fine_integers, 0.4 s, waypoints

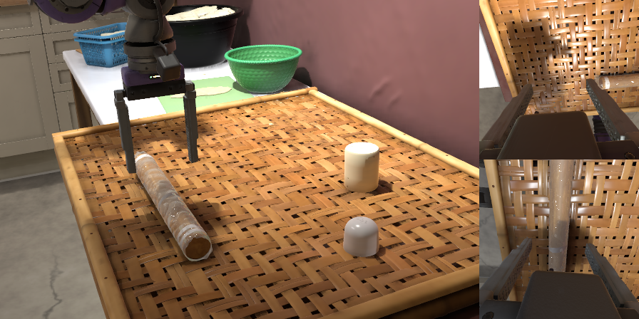R 447 -136 115, 0 0 -100, 100 -5 0, 80. L 518 137 209, 0 0 -100, 0 -100 0, 80. Camera 279 -922 434, 32 87 -38, 93 -36 -5
44727,-13646,11480,22695,21685,13,8000,51787,13661,20918,31414,-1,8,8000

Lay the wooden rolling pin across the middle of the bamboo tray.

44686,-13601,11009,22217,22175,14,8000,51777,13648,20923,31413,-1,6,8000
